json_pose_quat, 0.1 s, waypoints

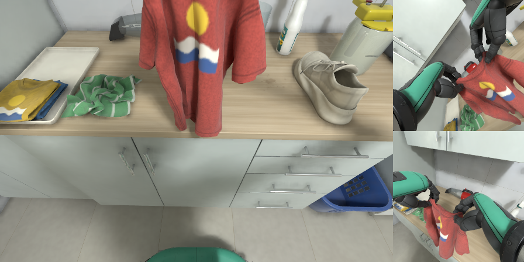R 441 -56 1224, 7 57 -82, 95 21 23, 0, tips 16 44 122, 24 57 125, 6 54 123, -11 43 56, -22 42 51. L 437 47 1226, 44 11 -89, -89 16 -42, 0, tips 17 -45 122, 23 -62 124, 6 -55 126, -10 -43 56, -22 -42 51. Base. Head 0 46. Camera 131 -2 1292, 60 0 -80, 0 -100 0
{"right": {"position": [0.441, -0.056, 1.224], "rotation": [0.151, -0.572, -0.762, -0.263], "gripper": 0.000, "thumb": [0.016, 0.044, 0.122], "index": [0.024, 0.057, 0.125], "middle": [0.006, 0.054, 0.123], "ring": [-0.011, 0.043, 0.056], "little": [-0.022, 0.042, 0.051]}, "left": {"position": [0.437, 0.047, 1.226], "rotation": [0.208, -0.639, 0.733, -0.108], "gripper": 0.000, "thumb": [0.017, -0.045, 0.122], "index": [0.023, -0.062, 0.124], "middle": [0.006, -0.055, 0.126], "ring": [-0.010, -0.043, 0.056], "little": [-0.022, -0.042, 0.051]}, "base": [0.000, 0.000, 0.000], "head": [0.001, 0.801]}

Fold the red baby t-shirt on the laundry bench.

{"right": {"position": [0.442, -0.054, 1.224], "rotation": [0.152, -0.574, -0.762, -0.258], "thumb": [0.017, 0.055, 0.117], "index": [0.022, 0.049, 0.122], "middle": [0.005, 0.050, 0.121], "ring": [-0.010, 0.043, 0.056]}, "left": {"position": [0.438, 0.049, 1.226], "rotation": [0.203, -0.638, 0.735, -0.107], "thumb": [0.017, -0.059, 0.116], "index": [0.022, -0.058, 0.123], "middle": [0.006, -0.045, 0.120], "ring": [-0.010, -0.043, 0.057], "little": [-0.021, -0.041, 0.052]}, "base": [-0.005, -0.010, -0.019], "head": [0.009, 0.800]}
